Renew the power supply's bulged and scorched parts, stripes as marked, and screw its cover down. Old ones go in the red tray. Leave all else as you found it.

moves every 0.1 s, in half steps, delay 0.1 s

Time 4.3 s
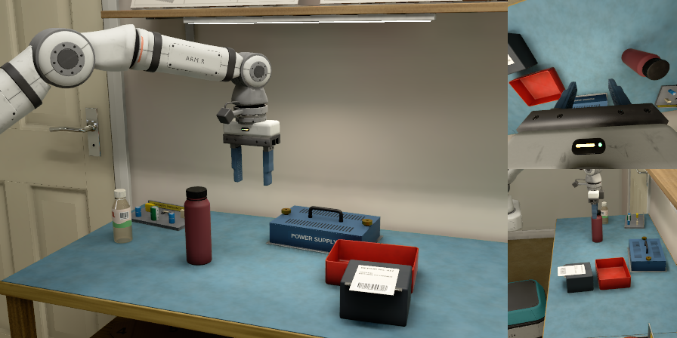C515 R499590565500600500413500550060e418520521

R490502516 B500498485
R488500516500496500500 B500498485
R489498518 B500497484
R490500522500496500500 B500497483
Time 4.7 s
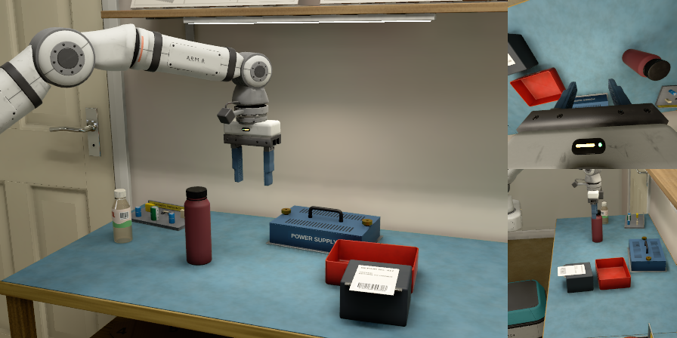C515 R499590565500600500413501550060e418519520

R487500521 B500497482
R487500519500496500500 B500496481
R485500521500496500500 B500496480
R486500523500496500500 B500496480
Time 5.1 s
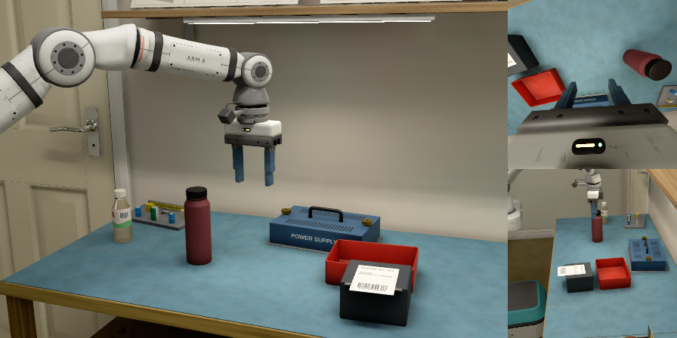C515 R500590564500600499414501550060e419519520

R485500526502494499500 B500495480
R483500528501494502500 B500495479
R483500528501496502500 B500495478
R483500528500494500500 B500494478
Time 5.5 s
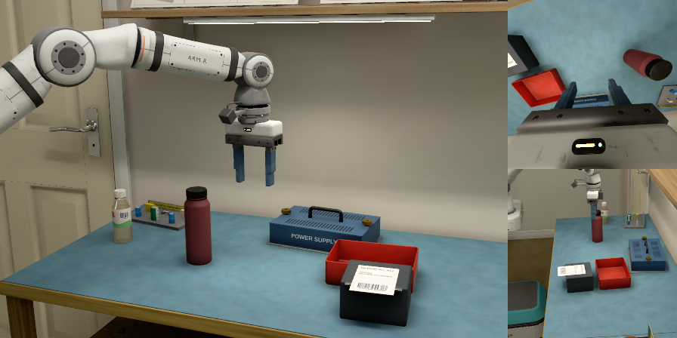C515 R500590564500600500414500551060e419519520

R481500529500494500500 B500494477
R480500531500494500500 B499493477
R482500531500494500500 B499493476
R481498529500494500500 B500492474
